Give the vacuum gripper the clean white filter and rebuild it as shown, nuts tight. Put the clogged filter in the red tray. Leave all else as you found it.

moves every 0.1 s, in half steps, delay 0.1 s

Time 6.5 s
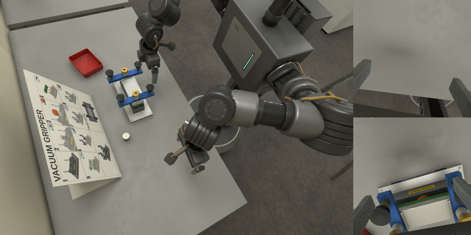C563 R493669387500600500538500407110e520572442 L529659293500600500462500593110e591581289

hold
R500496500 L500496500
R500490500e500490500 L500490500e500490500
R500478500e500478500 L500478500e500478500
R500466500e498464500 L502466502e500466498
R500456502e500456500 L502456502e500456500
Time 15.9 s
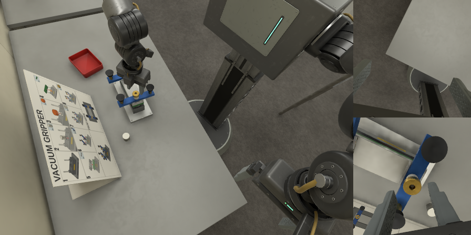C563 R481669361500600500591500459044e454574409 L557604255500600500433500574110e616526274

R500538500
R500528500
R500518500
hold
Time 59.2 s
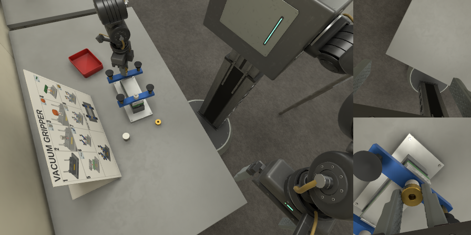C563 R466675390500600500495500600027e447577440 L557604255500600500433500574110e616527273

R500500500500366500500
R500500500500366500500
R500500500500366500500e502486492
R500500498500366500500
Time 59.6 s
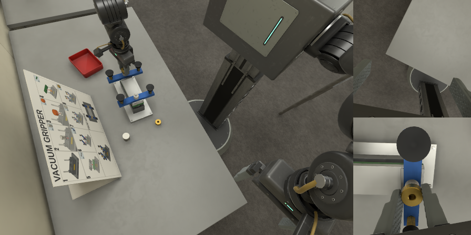C563 R466675390500600500426500567027e447575439 L557604255500600500433500574110e616527273

R500500498500368500500
R500500498500366500500
R500500498500366500500e500506500
R500500498500366500500
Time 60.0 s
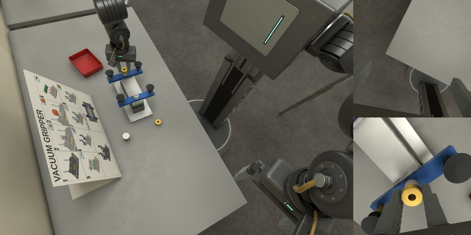C563 R466675390500600500401500486027e447573438 L557604255500600500433500574110e616526273

R500500498500366500500
R500500498500368500500
R500500498500366500500
R500500500500366500500
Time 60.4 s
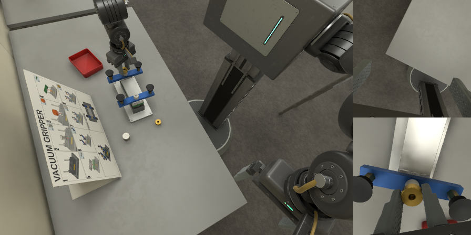C563 R466675390500600500448500415027e447574438 L557604255500600500433500574110e616526273

R500500500500374500500e502488494
R500500500500416500500
hold
R500500500500492500500
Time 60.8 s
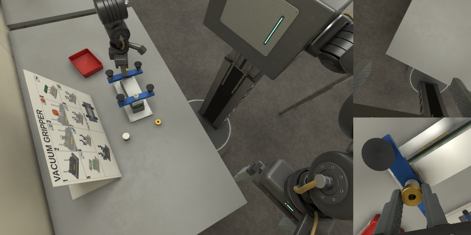C563 R466675390500600500515500401027e447572437 L557604255500600500433500574110e616526273

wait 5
R500502500
hold
hold
R500502500500504500510
R500502500500514500500
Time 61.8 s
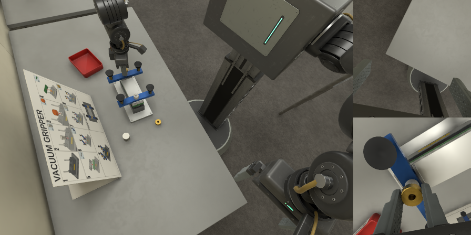C563 R466675390500600500516500401027e447572437 L557604255500600500433500574110e616526273

R500502500500550500500
R500500500500592500500
R500500500500622500500
R500500502500632500500e498510508
